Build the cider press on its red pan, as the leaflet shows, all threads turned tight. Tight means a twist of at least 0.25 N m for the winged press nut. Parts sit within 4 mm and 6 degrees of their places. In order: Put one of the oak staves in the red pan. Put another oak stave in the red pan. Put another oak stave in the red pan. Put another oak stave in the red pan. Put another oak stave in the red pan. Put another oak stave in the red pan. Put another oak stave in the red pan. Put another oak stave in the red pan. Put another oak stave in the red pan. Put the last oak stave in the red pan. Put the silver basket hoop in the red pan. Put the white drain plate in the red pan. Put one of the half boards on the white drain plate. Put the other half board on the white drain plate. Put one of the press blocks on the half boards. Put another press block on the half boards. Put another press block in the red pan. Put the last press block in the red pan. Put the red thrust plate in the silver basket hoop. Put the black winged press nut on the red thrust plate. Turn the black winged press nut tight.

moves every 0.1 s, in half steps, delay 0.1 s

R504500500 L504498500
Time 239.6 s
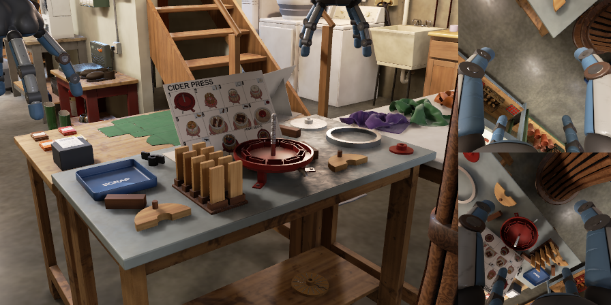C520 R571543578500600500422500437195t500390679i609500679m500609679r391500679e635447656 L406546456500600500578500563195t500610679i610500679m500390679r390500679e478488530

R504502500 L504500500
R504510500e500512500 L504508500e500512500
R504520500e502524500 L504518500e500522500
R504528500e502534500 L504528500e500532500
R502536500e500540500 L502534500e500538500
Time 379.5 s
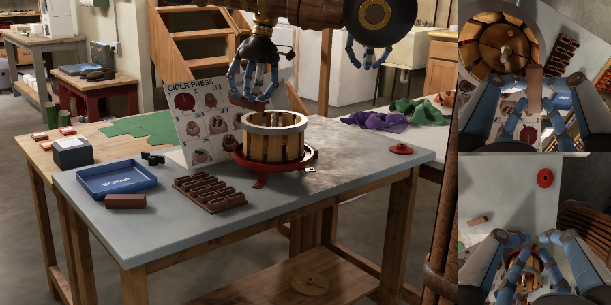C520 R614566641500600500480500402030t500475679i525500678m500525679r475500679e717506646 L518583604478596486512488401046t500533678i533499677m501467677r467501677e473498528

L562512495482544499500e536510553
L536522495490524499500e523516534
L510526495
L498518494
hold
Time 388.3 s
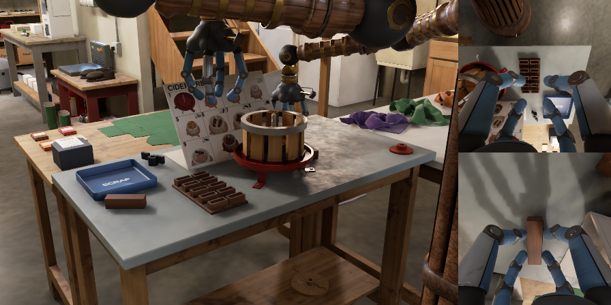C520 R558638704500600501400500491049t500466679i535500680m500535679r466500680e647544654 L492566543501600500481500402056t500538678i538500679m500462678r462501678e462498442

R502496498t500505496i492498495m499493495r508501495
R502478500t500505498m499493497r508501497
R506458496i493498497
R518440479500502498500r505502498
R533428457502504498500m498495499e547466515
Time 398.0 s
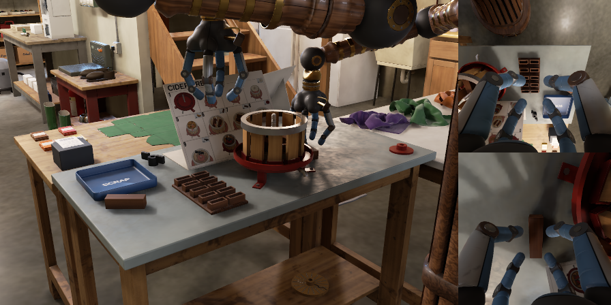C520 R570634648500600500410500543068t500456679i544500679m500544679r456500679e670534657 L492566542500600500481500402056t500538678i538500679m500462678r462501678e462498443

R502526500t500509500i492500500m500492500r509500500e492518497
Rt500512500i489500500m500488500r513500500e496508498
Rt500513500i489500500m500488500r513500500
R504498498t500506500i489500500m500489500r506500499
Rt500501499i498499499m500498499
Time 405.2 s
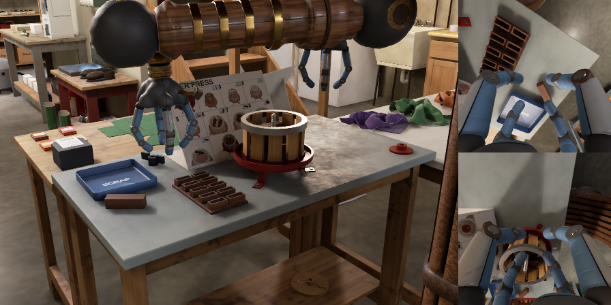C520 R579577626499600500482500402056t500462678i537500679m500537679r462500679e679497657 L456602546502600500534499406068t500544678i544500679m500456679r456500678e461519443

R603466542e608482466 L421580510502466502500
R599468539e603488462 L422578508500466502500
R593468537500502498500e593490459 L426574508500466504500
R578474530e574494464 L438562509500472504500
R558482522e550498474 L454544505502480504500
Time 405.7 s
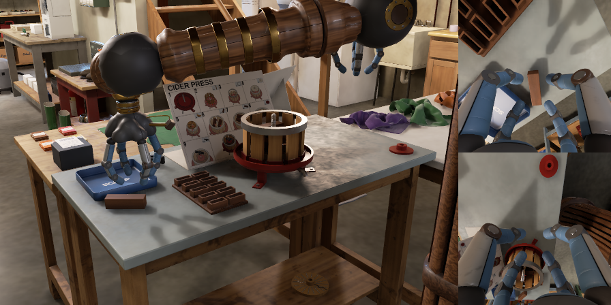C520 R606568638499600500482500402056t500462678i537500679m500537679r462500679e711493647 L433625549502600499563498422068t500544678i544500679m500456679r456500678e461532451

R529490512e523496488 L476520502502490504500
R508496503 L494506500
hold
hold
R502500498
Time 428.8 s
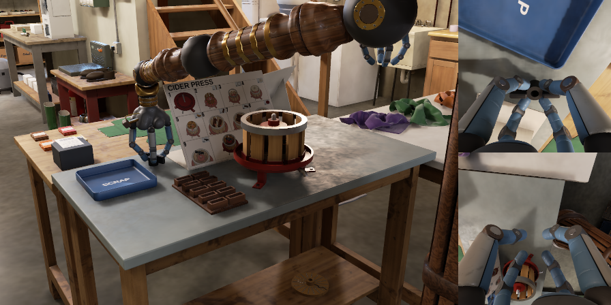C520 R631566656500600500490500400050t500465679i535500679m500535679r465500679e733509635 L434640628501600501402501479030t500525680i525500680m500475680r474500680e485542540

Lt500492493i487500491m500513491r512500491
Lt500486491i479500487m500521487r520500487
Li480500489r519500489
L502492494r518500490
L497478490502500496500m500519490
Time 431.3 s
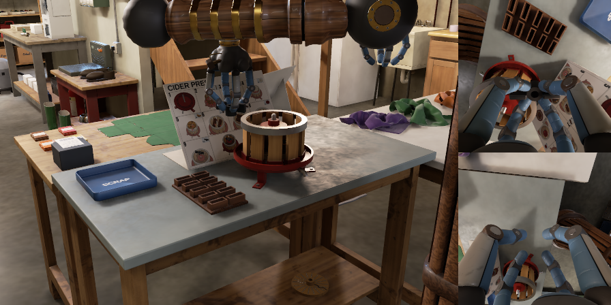C520 R631566656500600500490500400050t500465679i535500679m500535679r465500679e733510636 L504587599501600501404501473028t500524678i524500677m500476677r476500677e461518500

L617474529498498500500e533486590
L609482530498498500500e537494587
L590496525e533500572
L563512517
L529522506
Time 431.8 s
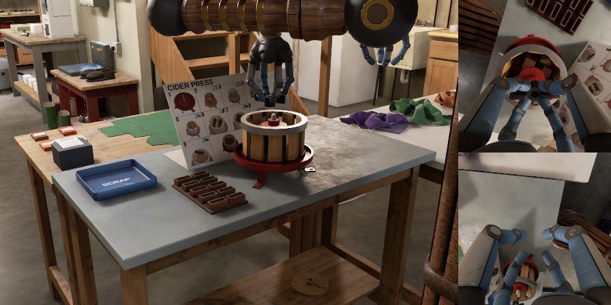C520 R631566656500600499490499400050t500465679i535500679m500535679r465500679e733509636 L533584607499600500404499472028t500524677i524500677m500476677r476500677e469515522

L506522498i481502489m501518490
L498512496
hold
hold
hold
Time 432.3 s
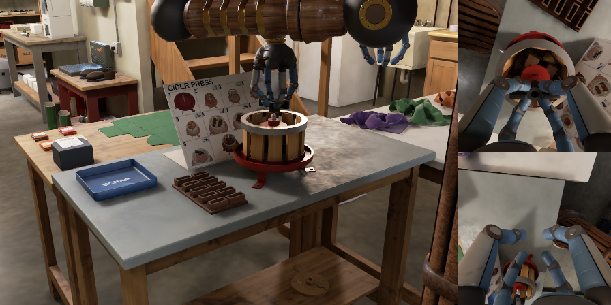C520 R631565656500600500490500400050t500465679i535500679m500535679r465500679e733509636 L535588608500600500404500472028t500524678i524500677m500477677r476500677e471518525

hold
hold
L498498496
L496498498
hold
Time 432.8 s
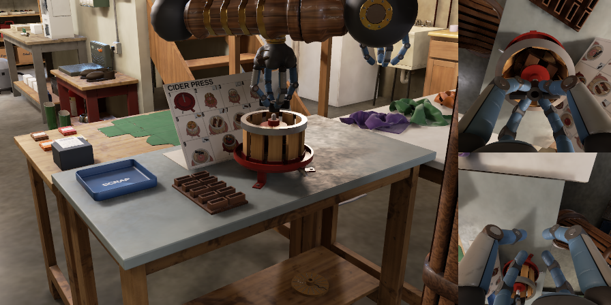C520 R631566656500600500490500400050t500465679i535500679m500535679r465500679e733509636 L535588608500600500404500472028t500524678i524500677m500477677r476500677e471518525

hold
hold
L502502494
L502506494
L500506494
L500506496
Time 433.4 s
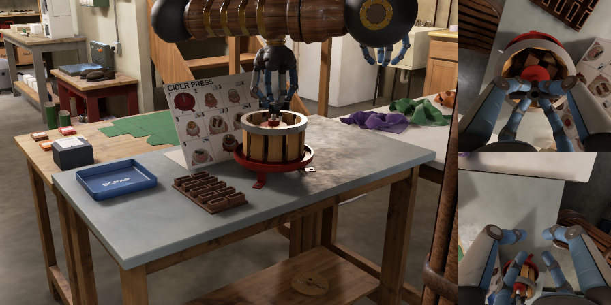C520 R631566656500600500490500400050t500465679i535500679m500535679r465500679e733509636 L535590608500600500404500472028t500524678i524500677m500477677r476500677e471519525

L500508496
L500506498500506500500
L500502496500538502500e502492506
L500498496500572502500
L500498496500588500500
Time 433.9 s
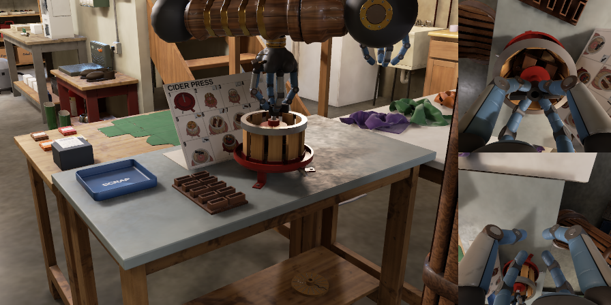C520 R631566656500600500490500400050t500465679i535500679m500535679r465500679e733509636 L535591608499600500400499492028t500524678i523500677m499477677r476500677e471519525

L500498496500590498500e500498500
L500498496500590500500
L500498496500590500500e502496504
L500498496500590500500e500492502
L500498496500588500500
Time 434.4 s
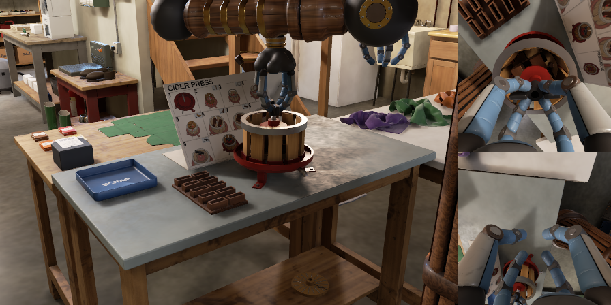C520 R631565656500600500490500400050t500465679i535500679m500535679r465500679e733509636 L535591608500600500430500571028t500524678i523500677m499477677r476500677e471518525

L502498496500588500500e502498504
L502500498500590500500
L502498496502590500500e500498500
L502498496500584498500
L502492496500552500500
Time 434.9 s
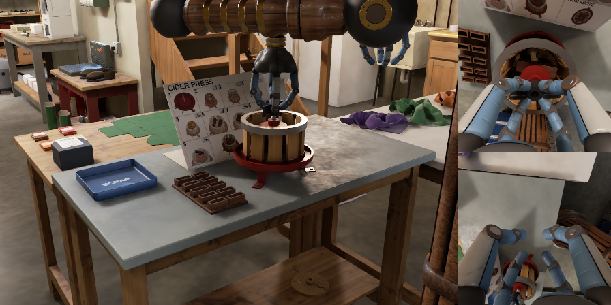C520 R631566656500600500490500400050t500465679i535500679m500535679r465500679e733509636 L535592608500600501508499600028t500524678i524500677m500477677r476500677e471516525

L502486496
hold
hold
L502494496t500489494i486502492m502513493r514500493
L502498496500500500500t500496498i495501498m501505498r505500498e500496502
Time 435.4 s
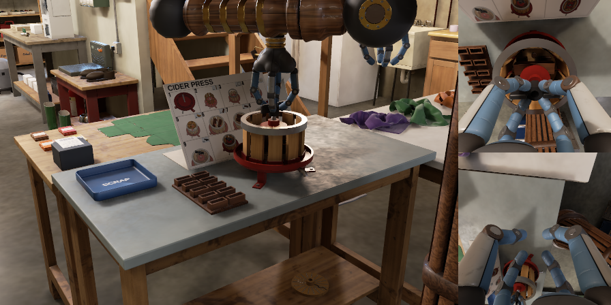C520 R631566656500600500490499400050t500465679i535500679m500535679r465500679e733509635 L535591608500600500523500597028t500525678i524500677m500477677r476500677e471516525

Lt500501500i501500500m500499500r499500500
Lt500501500r498500500
L500498498t500501500i501500500m499498500r498500500
Lt500502500i501500500m499498500r497500500
Lt500506500i505500500m500494500r494500500
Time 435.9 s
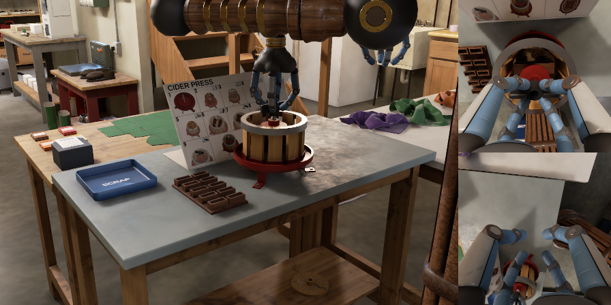C520 R631566656500600500490500400050t500465679i535500679m500535679r465500679e733510636 L535591608500600500523500597033t500527678i527501678m500474678r474500677e471515525

Lt500512500i514500500m500487501r488500501
Lt500516500i518499500m500482501r483500501
Lt500518501i520499501m500480501r480500501
Lt500519501i519500501m500480501r480500501
Lt500519500i519500500m500480500r480500500
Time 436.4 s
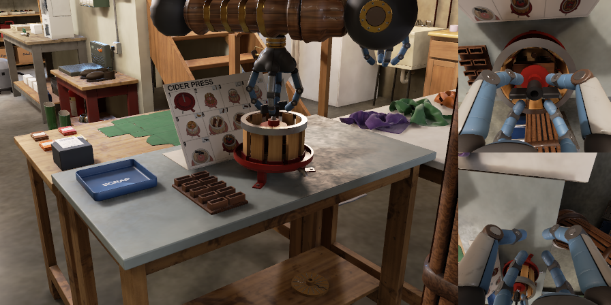C520 R631566656500600500490500400050t500465679i535500679m500535679r465500679e733510636 L535591608500600500523500597072t500547679i546500678m500455679r455500678e471515525

Lt500518500i519500500m500480500r480500500
Lt500518500i519500500m500481500r480500500
Lt500516500i517500500m500483500r483500500
Lt500510500
Li506500500
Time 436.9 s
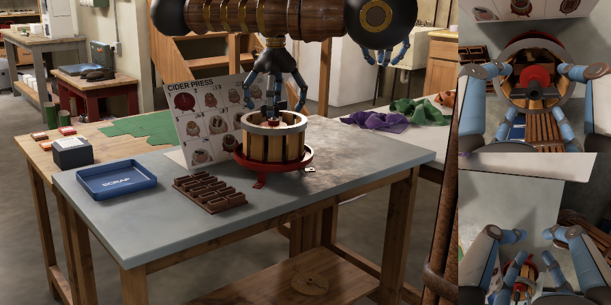C520 R631566656500600500490500400050t500465679i535500679m500535679r465500679e733510636 L535591608500600500523500597128t500575679i573500679m500427679r426500679e471515525

L499498492
L494496472
L494492450
L521494430500492498500
L548498420500484498500e493502483
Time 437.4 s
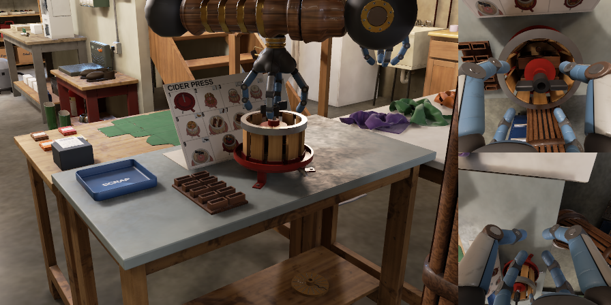C520 R631566656500600499490499400050t500465679i535500679m500535679r465500679e733510636 L535590600500600500522500598134t500577679i577500679m500423679r423500679e469515521

L542500417500482500500e488498475
L516500417498482500500e485500463
L481502429498482500500e476504442
L452502449498482500500e475500436
R498498496 L439502483498480498500t500498500
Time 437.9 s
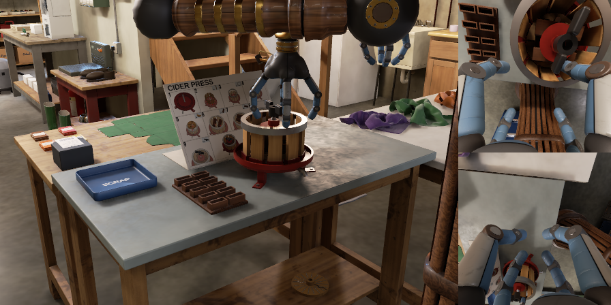C520 R631566656500600499490499400050t500465679i535500679m500535679r465500679e733509636 L539591580500600501505499600135t500578679i577500679m500423679r423500679e464515510

L437498519498480498500
L458500551500482500500
L485502571500482502500
L523500572500480502500e528502576
L555498564500480502500t500501499e532496584
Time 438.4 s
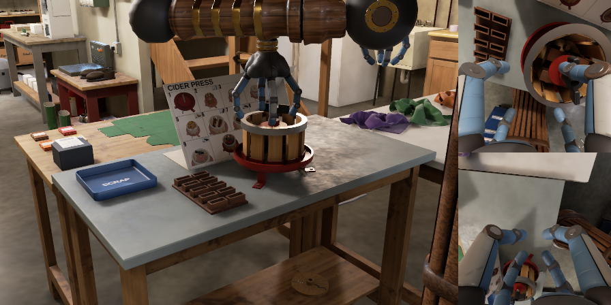C520 R631566656500600500490500400050t500465679i535500679m500535679r465500679e733510636 L528591591500600500486500599132t500575679i577500679m500423679r423500679e463516507

L579500536502482500500t500502499
L589500503502482500500
L580498468502482500500
L562500443502484500500e507506512
L529500428500484500500t500499501e489502481
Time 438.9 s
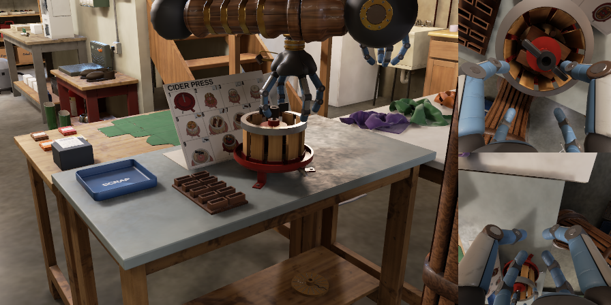C520 R631566656500600500490499400050t500465679i535500679m500535679r465500679e733509636 L549592594500600500467500595136t500579678i577500679m500423679r423500679e471517525

L494500426500482498500e476504454
L462500445500482498500t500498501e471500440
L440500472498482500500t500498500
L436500509498480500500t500498500
L445500542500480500500
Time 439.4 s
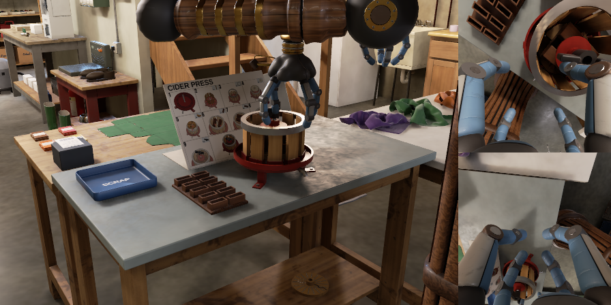C520 R631565656500600500490500400050t500465679i535500679m500535679r465500679e733510636 L542592581500600501452499588134t500577679i577500679m500423679r423500679e465517513

L471502566500482500500
L500500580500482500500
L538500575500480500500t500502500e536500578
L566500557500480502500e542496583
L582498524502482502500t500503500
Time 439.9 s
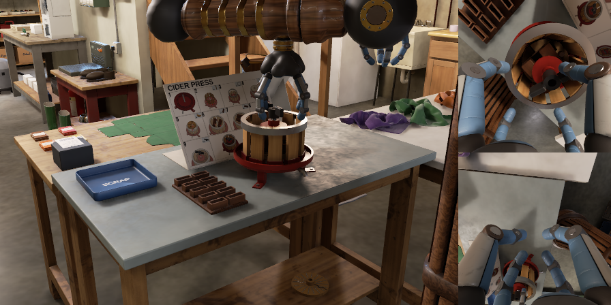C520 R631566656500600500490500400050t500465679i535500679m500535679r465500679e733510636 L542592600500600499436501576133t500576679i577500679m500423679r423500679e469518522

L582498496502484500500
L549498488502492500500
L514498493t500499500
hold
L498500496t500498500
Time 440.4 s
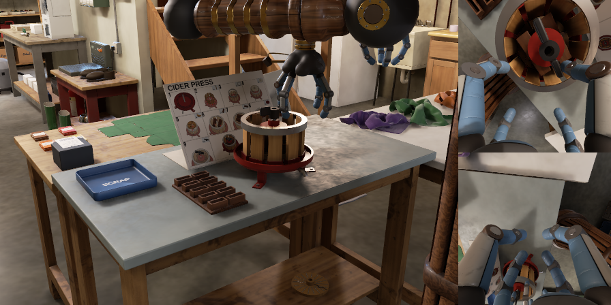C520 R631566656500600500490500400050t500465679i535500679m500535679r465500679e733509636 L556592602499600500429500570136t500579679i577500679m500423679r423500679e476519534

L503500492500498500500
L518500467500492500500t500498500
L528500442500484500500e491502489
L505500431500480500500t500497500
L475498438500482500500
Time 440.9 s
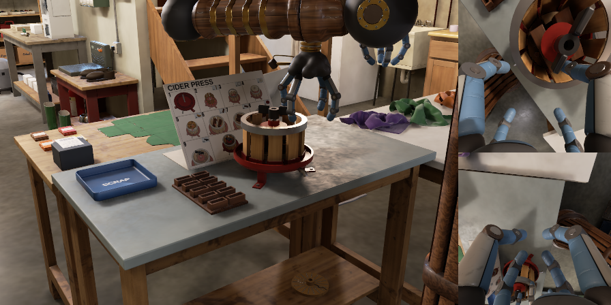C520 R631566656500600499490499400050t500465679i535500679m500535679r465500679e733509636 L559593594499600500423499564135t500578679i577500679m500423679r423500679e476519533

L447500462500482498500
L431502493500480498500t500499500
L436502531498480500500e488498479
L452500562498482500500t500501500e505492512
L484500579500482500500t500502500
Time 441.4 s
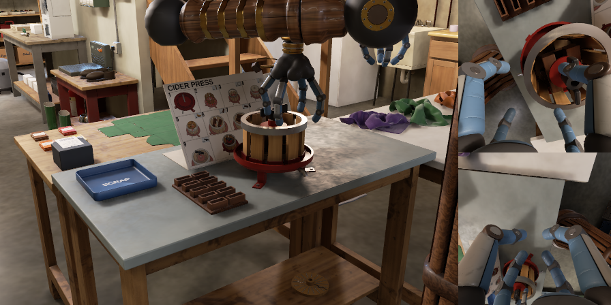C520 R631565655500600500490500400050t500465679i535500679m500535679r465500679e733509636 L544593592500600500413500549131t500574679i577500679m500423679r423500679e469520520

L514500585500480502500t500503500
L547498571500482502500t500503500
L570498547502482502500t500502500e547502571
L579500510504482500500t500501500e538504551
L572500477502482500500e524504532
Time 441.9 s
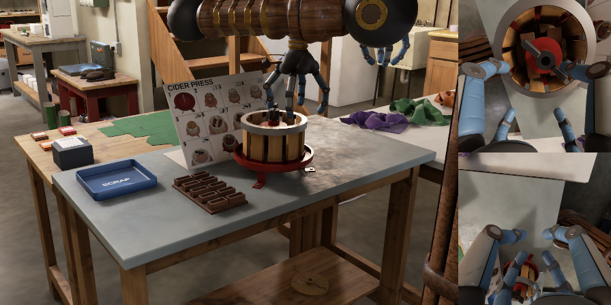C520 R631566656500600499490499400050t500465679i535500679m500535679r465500679e733509636 L554593611500600499405500532136t500579679i577500679m500423679r423500679e479520537

L548500448502482500500t500498500
L521498434502482500500
L483498437500482498500t500497500
L452502451500482498500
L433502483500482500500e468500452
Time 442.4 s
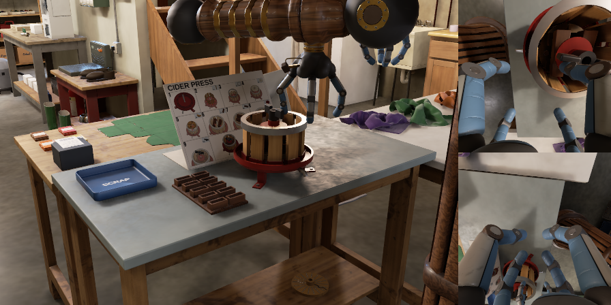C520 R631566656500600500490500400050t500465679i535500679m500535679r465500679e732509636 L560594598500600501401499515134t500577679i577500679m500423679r423500679e478521536

L425500514498482500500e477496464
L437500549498480500500e495500492
L455500568500480500500e509498515
L466500549500478500500t500502500
L465498517500474502500
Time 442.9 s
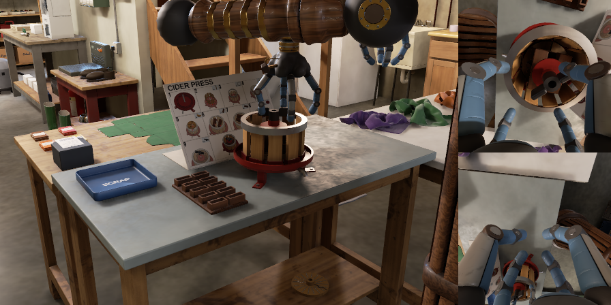C520 R631566656500600500490499400050t500465679i535500679m500535679r465500679e733509635 L544594607500600500400500495133t500576679i577500679m500423679r423500679e474521529

L460498495502462502500
L457496489502456500500
L473498492502470500500
L492500497
hold
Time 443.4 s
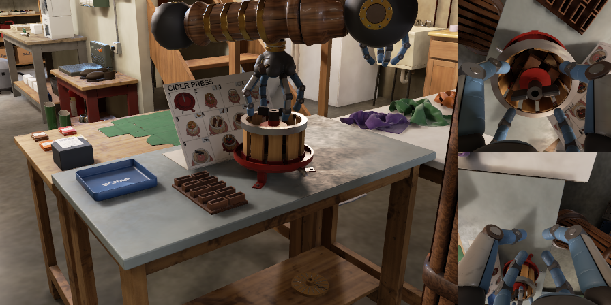C520 R631565656500600500490500400050t500465679i535500679m500535679r465500679e733509636 L535594607500600500406500466134t500577679i577500679m500423679r423500679e471522525

hold
hold
hold
Lt500494500i494500500m500505500r506500500
Lt500489500i489500500m500511500r511500500
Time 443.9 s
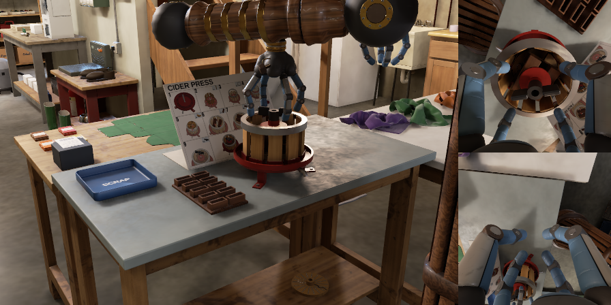C520 R631566656500600500490500400050t500465679i535500679m500535679r465500679e733509635 L535594608500600500406500466134t500577679i577500679m500423679r423500679e471522525

Lt500488500i488500500m500512500r512500500
Lt500488500i488500500m500512500r512500500
Lt500488500i488500500m500512500r512500500
Lt500488500i488500500m500512500r512500500
Lt500488500i488500500m500512500r512500500
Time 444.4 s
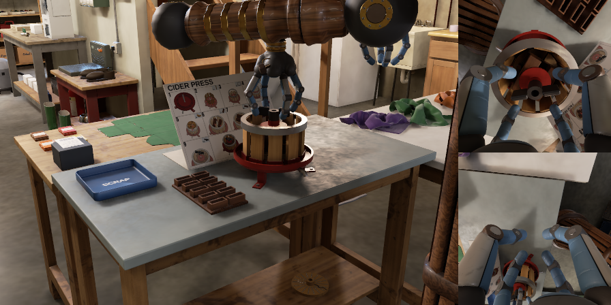C520 R631566656500600500490500400050t500465679i535500679m500535679r465500679e733509636 L535594608500600500406500466099t500559679i560500679m500440679r440500679e471522525

Lt500488500i488500500m500512500r512500500
Lt500489500i488500500m500512500r512500500
Lt500497499i496500499m500504499r504500499
Lt500492497i488500496m500512496r512500496
Lt500498500i497500500m500504500r503500500
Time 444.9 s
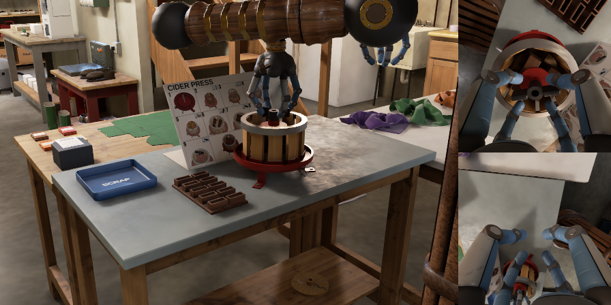C520 R631566656500600500490500400050t500465679i535500679m500535679r465500679e733509636 L535594608500600500406500466070t500544678i545500678m500454679r455500678e471522525

Lt500495499i493500499m500507499r506500499
Lt500492497i488500496m500512496r512500496
Lt500500501i500500501m500501500r500499500
Lt500497500i495500499m500506499r506500499
L500498498500518500500t500506503i508500504m500492504r492500504e502492506
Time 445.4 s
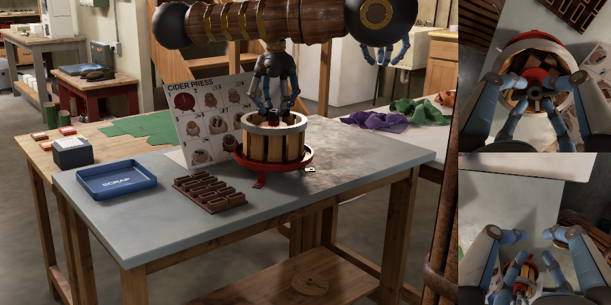C520 R631566656500600500490500400050t500465679i535500679m500535679r465500679e733509636 L535594608500600500406500466052t500538677i535500676m500465676r465500676e471522525

L500498498500552500500i506500502
L500498496500574500500i506500502m500493502
L500498496500580500500e500490502
L500498496500582500500
L500498496500582500500m501499500
